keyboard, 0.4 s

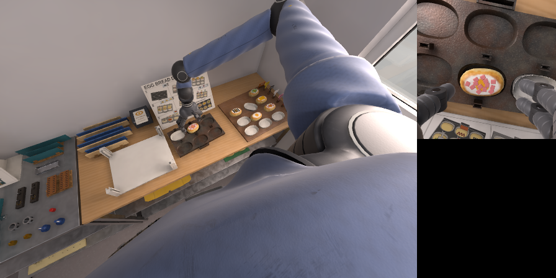R -113 764 546, 0 100 0, -79 0 -61, 95, tips 0 -59 177, 15 58 178, -15 58 178. Base. Head -31 60. Camera 847, 0 87 49, 100 0 0

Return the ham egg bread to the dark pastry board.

> d6 w4 q1
